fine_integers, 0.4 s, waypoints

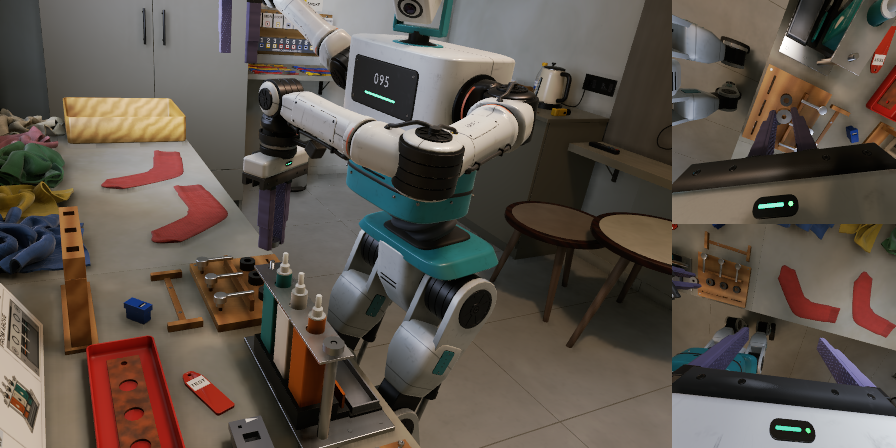R 330 -283 1194, 0 0 -100, 0 -100 0, 128. L 404 68 915, 0 -1 -100, 90 44 0, 26. Base. Camera 844 889 1362, -53 -75 -40, -84 53 10
32994,-28252,119406,-31413,6,2,12800,40445,6771,91544,16625,26580,-69,2628,0,0,0

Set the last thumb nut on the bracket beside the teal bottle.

33018,-28273,119379,-31418,5,1,12800,41989,9967,94151,3757,31089,-55,27,46,-1,0
